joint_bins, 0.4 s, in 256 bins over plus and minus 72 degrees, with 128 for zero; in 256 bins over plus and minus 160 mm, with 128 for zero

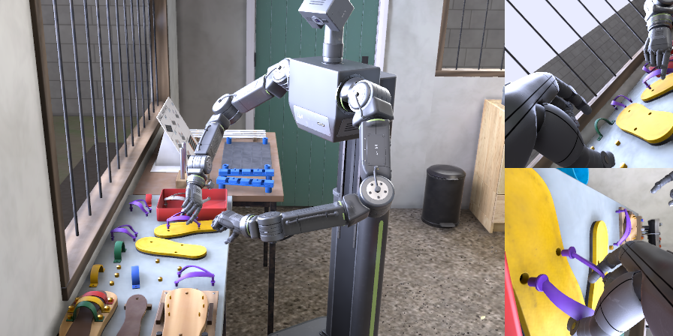R joints 35 54 -73 96 61 -16 -58, 492 -193 48, 58 -6 -82, 8 100 -2, 28, tips 11 13 103, 11 69 103, 6 37 53, -8 36 47, -18 35 43. L joints 23 41 -40 83 126 -41 -89, 519 122 136, 25 -57 -78, -31 72 -62, 32, tips 13 -9 104, 13 -70 106, 5 -37 62, -8 -34 55, -18 -33 50. Torso joints 841. Base. Camera 1231 1521 894, -47 -81 -34, -87 50 1

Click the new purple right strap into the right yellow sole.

127 127 127 126 129 130 128 40 128 128 128 128 128 128 128 128 128 128 128 128 128 128 128 128 128 128 128 128 128 128 101 128 128 128 128 128 128 128 128 128 128 128 128 128 128 128 128 128 128 128
